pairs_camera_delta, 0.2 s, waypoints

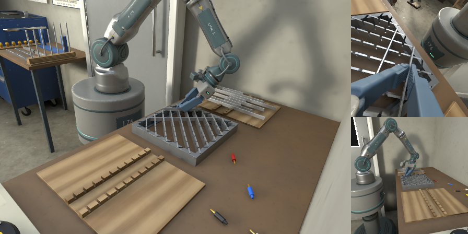R 24 -37 942, -69 65 32, -9 -51 85, 3. Base. Camera 1273, 6 -88 -47

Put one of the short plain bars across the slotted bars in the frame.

position x=+0 y=+0 z=+0 rotation rx=+0.0 ry=+0.0 rz=+0.1 grip=+15 | base forward=+0 left=+0 turn_left=+0.0
